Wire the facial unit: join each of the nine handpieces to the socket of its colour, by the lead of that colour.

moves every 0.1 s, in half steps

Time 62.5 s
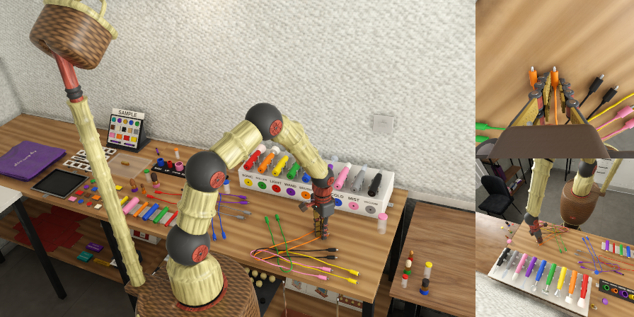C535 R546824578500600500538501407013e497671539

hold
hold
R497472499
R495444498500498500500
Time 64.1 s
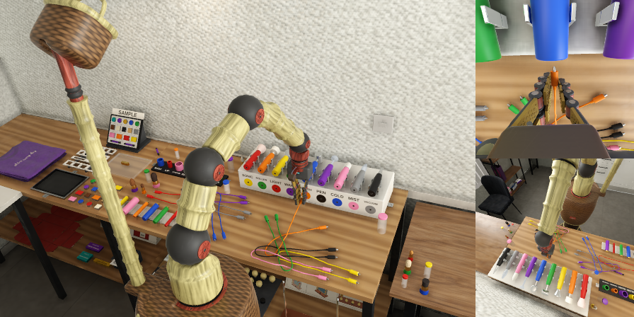C535 R531814619500600499589500455012e485673558

R506512515
hold
hold
hold
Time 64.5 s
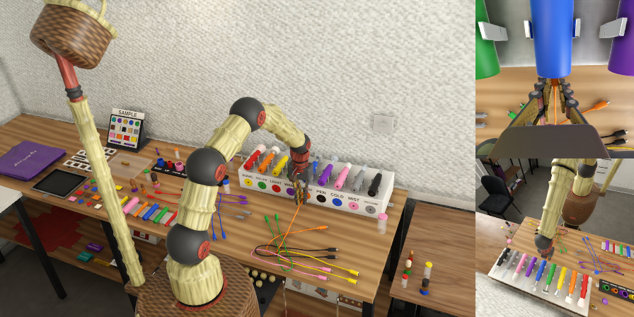C535 R532815621500600500589500455012e485675559

hold
hold
R502498499
R503498497
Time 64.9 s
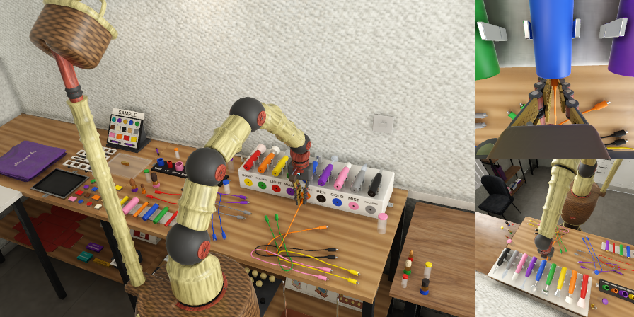C535 R532816622500600500589500455012e486676559

hold
hold
hold
R499496503
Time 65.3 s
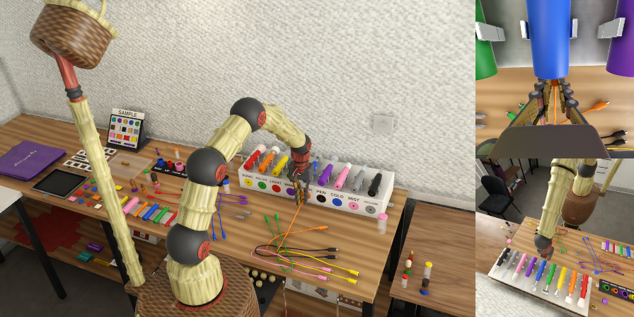C535 R532816621500600500589500455012e486676559

R500496506
R501494508
R504494509
R504496509
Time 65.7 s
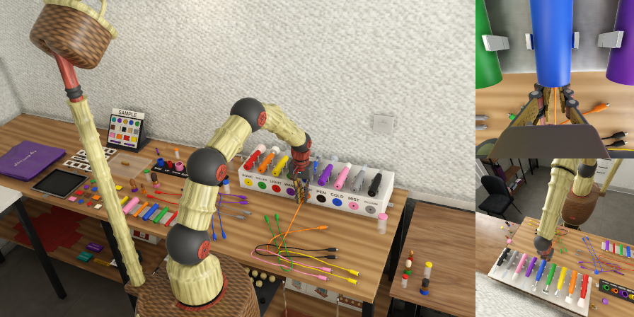C535 R533815624500600500589500455012e486676560

R505498507
R505496507
R505494507502500499500
R505494509
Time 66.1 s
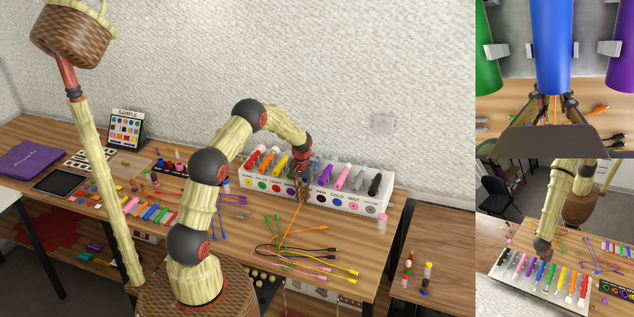C535 R534815625500600499589500455012e486678561

R507492512503500497500
R508492514505500496500
R508492516
R510490520506500498500
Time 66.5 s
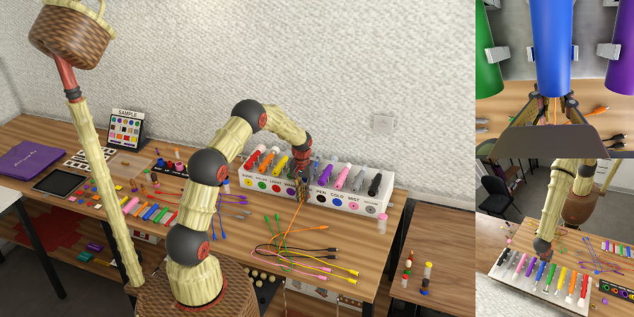C535 R534815625500600499589500455012e487678562

R513490523
R514490525507500497500
R514488525
R510488520507500495500
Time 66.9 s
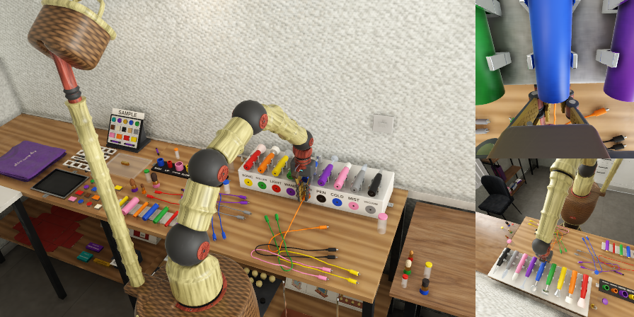C535 R535815627499600499589500455012e487680562

hold
hold
R502492506506500498500
R497494493502500499500
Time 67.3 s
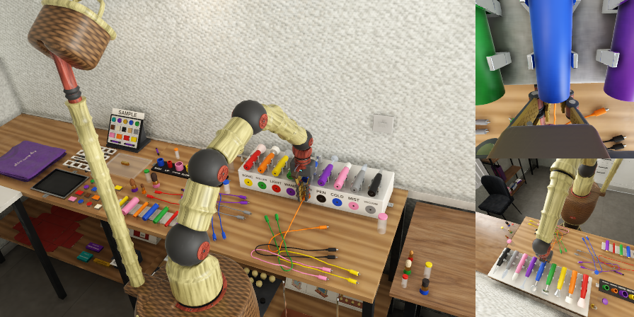C535 R535815627500600500589500455012e487680562

R496496491
R495496491
hold
hold
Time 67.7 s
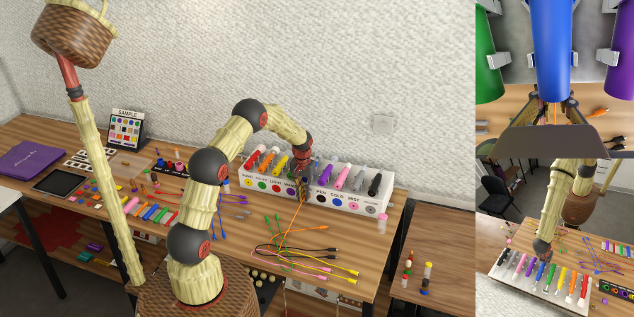C535 R535816627500600500589500455012e487678561

R499494496
R498494494500500500500
hold
R498494494
R498494494500500500510
hold
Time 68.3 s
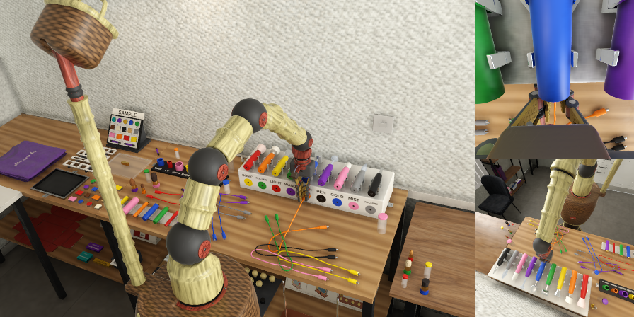C535 R535816626500600501589500455012e487678561

hold
hold
hold
hold
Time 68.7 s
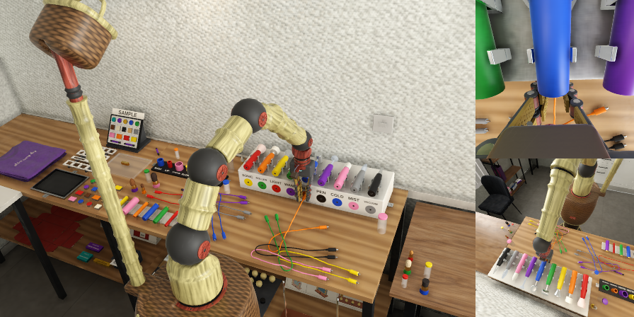C535 R535815626500600500589500455023e486678561

R499492496
R492474486498500501500
R479454467498502501500
R456446440500506500500
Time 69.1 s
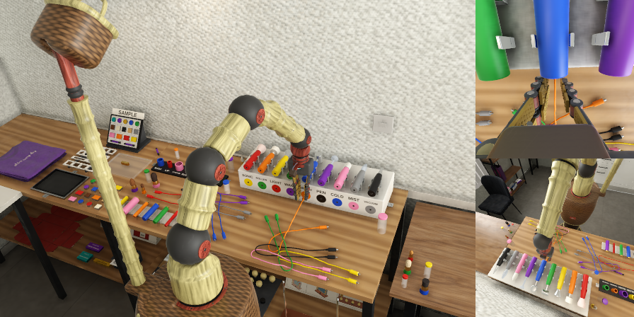C535 R532809622500600500589500454023e485673558

R436452415500516500500
R422458403500530500500
R420464402498542501500
R420468402498552501500
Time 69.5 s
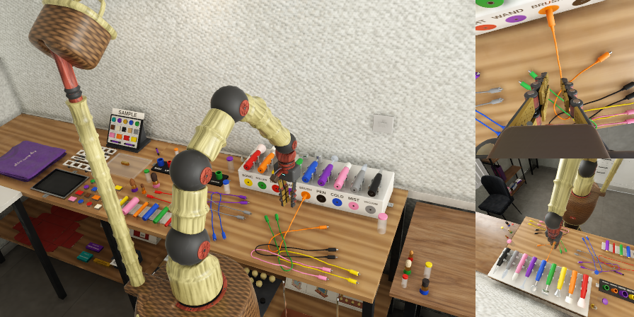C535 R516801602501600500575500434023e474658545

R420468402498556501500
R419468400499556503500
R419468400499554503500
R422468403499550503500
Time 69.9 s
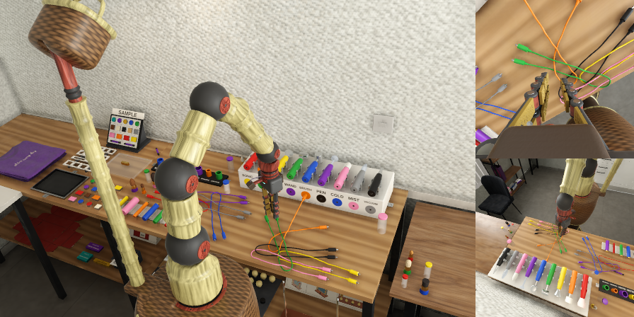C535 R498795582501600501544501410023e462646530

R430470413498540501500
R446476433496528501500
R465486458497516503500
R484494480
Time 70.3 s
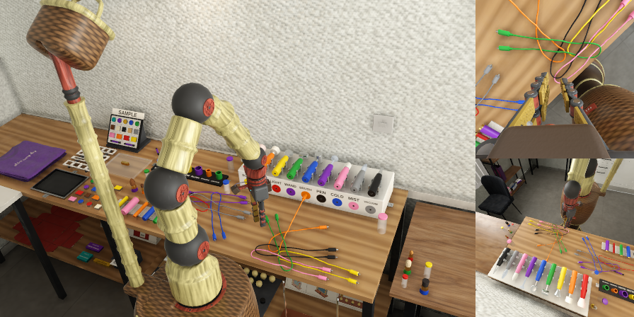C535 R488791570501600500528500404023e453640518

hold
hold
R500516500500504500490
R497540503500508500500
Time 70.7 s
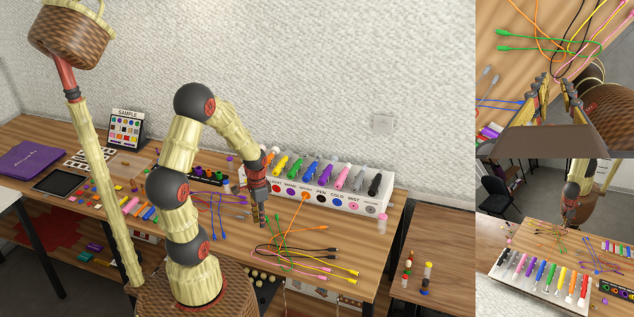C535 R488794570500600500526500403023e454640518

R495568508500512500500
R495582515500514500500
R495586510500510500500
R496578506
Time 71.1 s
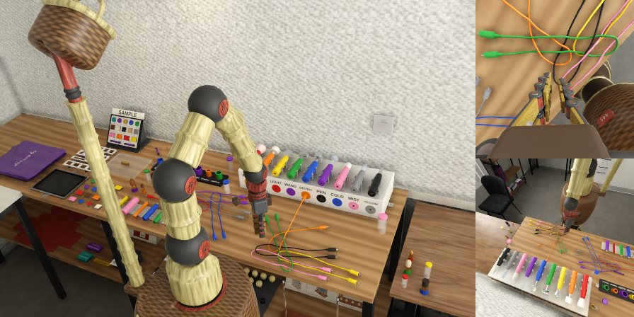C535 R487811573499600498518499402013e461649531

R497566499
R499554498
R499540498
R499526498
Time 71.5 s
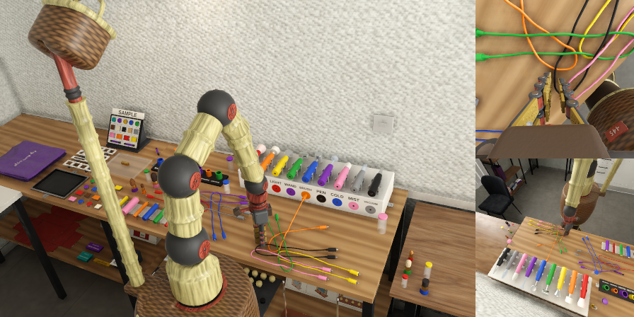C535 R487823573499600499519499402013e465657539

R501512497
R501502497
hold
R499496498502500499487
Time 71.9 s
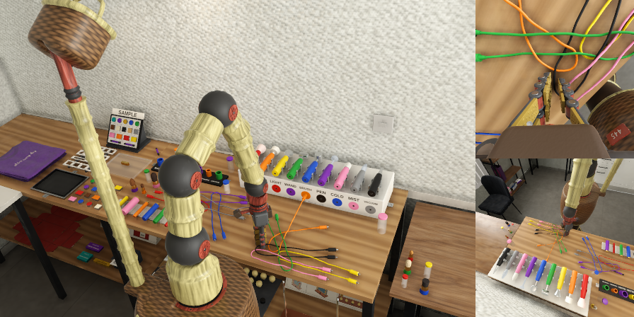C535 R487824573500600499519500402013e466658540

hold
hold
hold
R501498497
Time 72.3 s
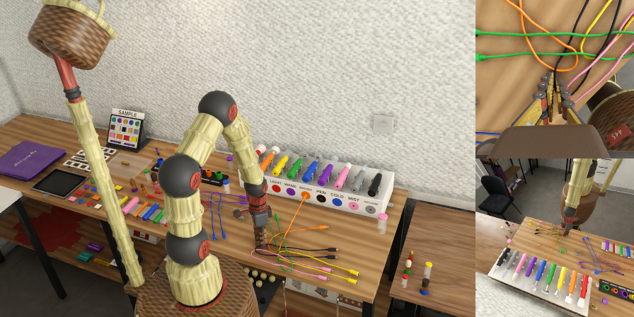C535 R487824573500600500519500402004e466658540

hold
hold
hold
hold
hold
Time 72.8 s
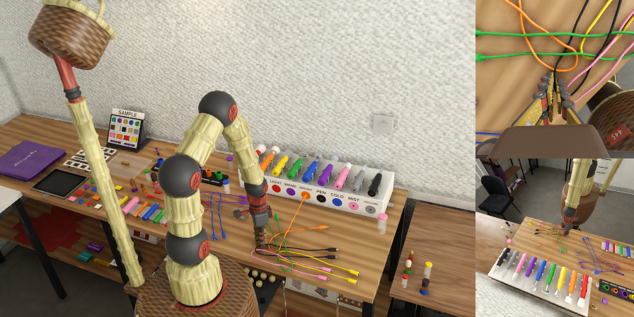C535 R487824573500600500519500402003e466658540

R491480505
R480464514
R456454530
R432458545
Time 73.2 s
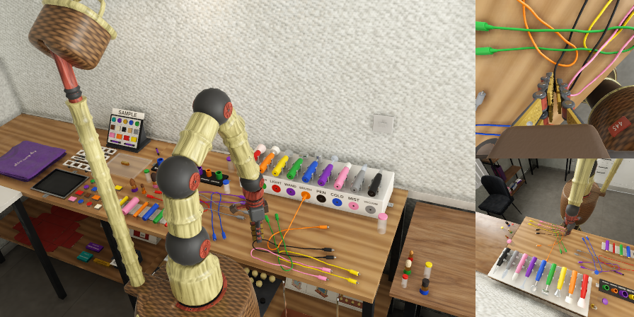C535 R482818576500600500518500402003e461654538

R419458557500492500500
R418460559498482501500
R417460557501474502500
R419460557501468504500
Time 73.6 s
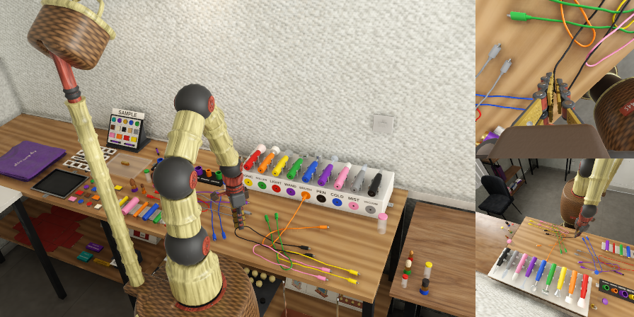C535 R465810589501600499529499404003e449651540

R419458557501464504500
R419456557499460503500
R421450556501458502500
R426444552501456504500
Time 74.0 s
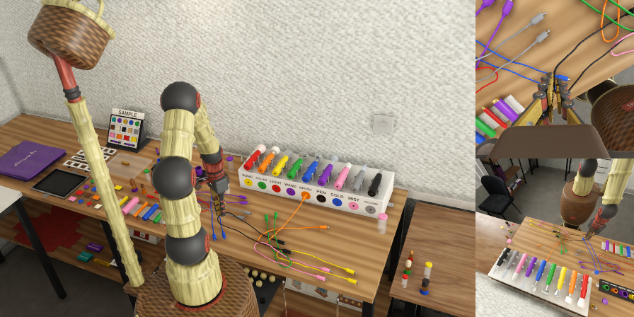C535 R448801601501600499554499416003e440648540

R438428545501454504500
R455412534499456503500
R478398521499458503500
R501392508501460502500
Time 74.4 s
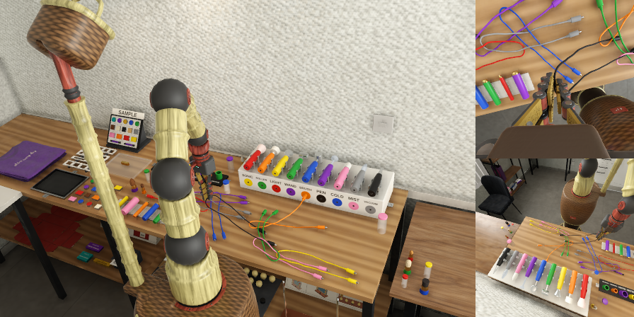C535 R438785609501600500578499437003e436642534

R521392494501462502500
R532396483500466500500
R537402479498474501500
R539408479498480501500
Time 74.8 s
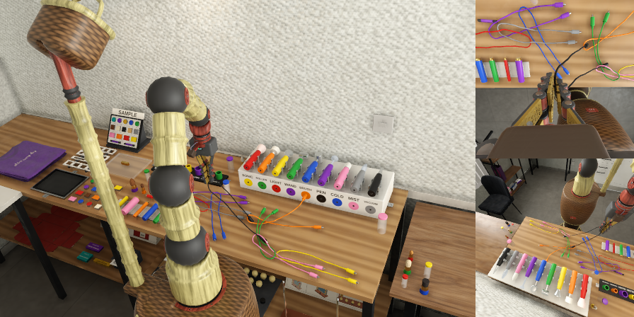C535 R444763607500600500591500458003e437635520

R534422483
R528436485
R523450487499500498500
R515464490
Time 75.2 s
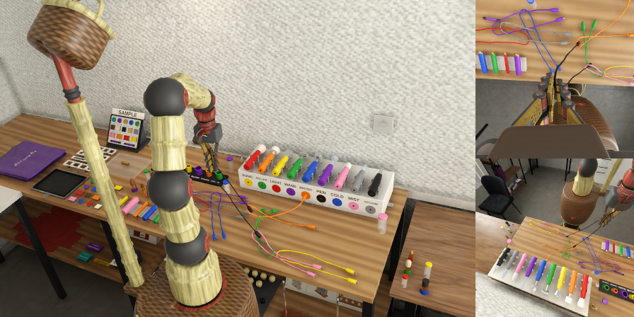C535 R450750604500600500593500462003e438632512

R509480495
hold
hold
hold
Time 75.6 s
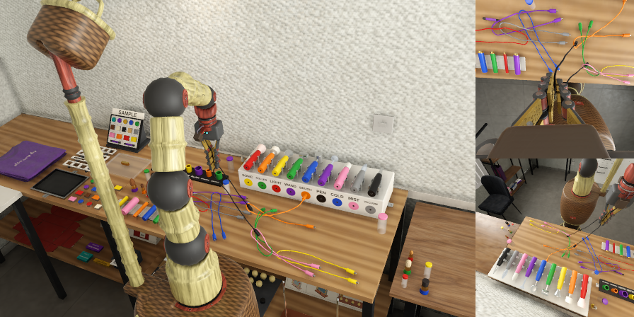C535 R451748603500600500593500462003e438631511

hold
hold
R517486494
R536474493
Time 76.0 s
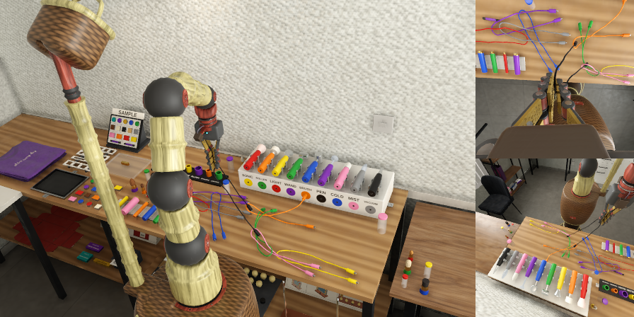C535 R452747603500600500593500462003e438631511

R555460492
R565452490
R569446489
R569444489
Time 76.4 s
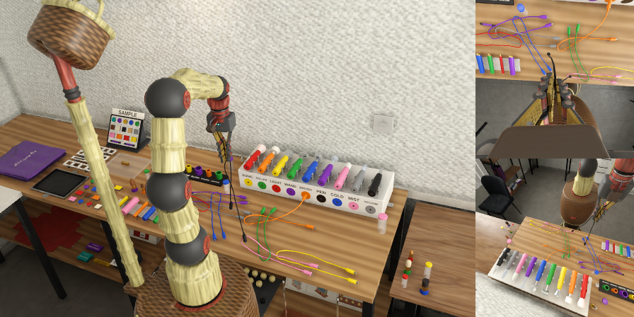C535 R464738602499600500593501462003e439630508

R566442488
R561442487
R553446486
R544454487
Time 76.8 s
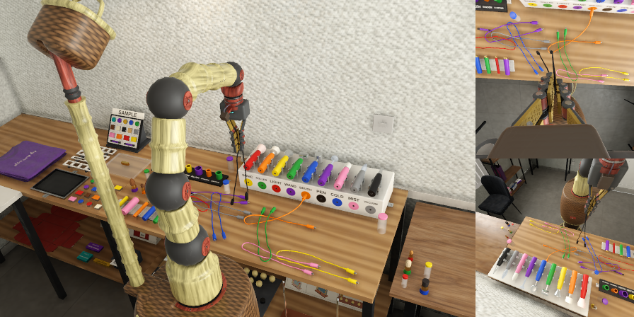C535 R477727599500600500593500462003e441629506

R532464490
R522474491500500500500
R510486494
hold
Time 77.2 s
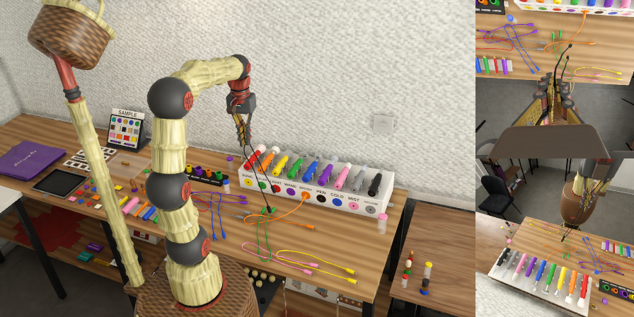C535 R482721598500600500593500462003e441629505

hold
hold
hold
hold
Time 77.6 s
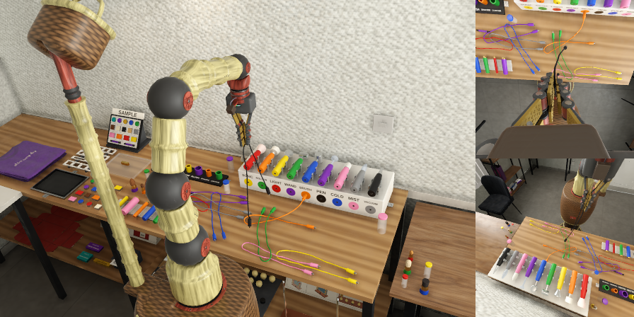C535 R482721598500600500593500462003e441629505

hold
hold
hold
hold
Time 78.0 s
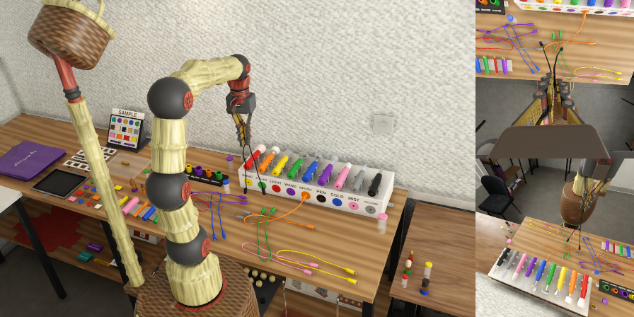C535 R482722598500600500593500462003e441629505

hold
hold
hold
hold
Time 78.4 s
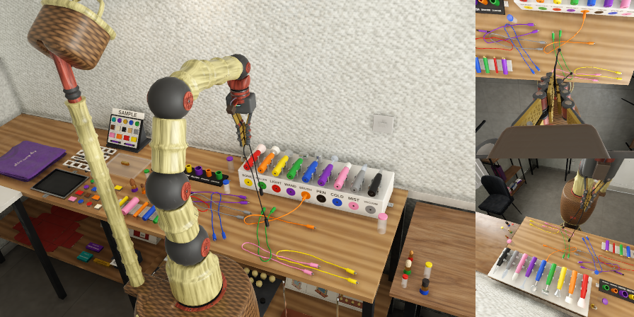C535 R482722598500600500593500462003e441629505

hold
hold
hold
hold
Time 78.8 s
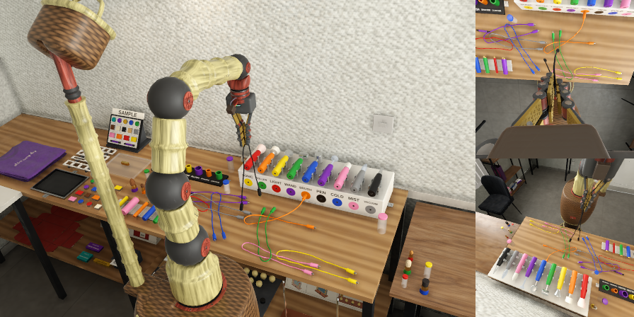C535 R482722598500600500593500462003e441629505

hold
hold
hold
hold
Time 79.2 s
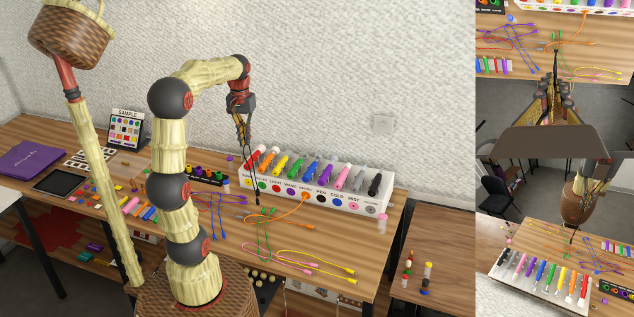C535 R482722598500600500593500462003e441629505

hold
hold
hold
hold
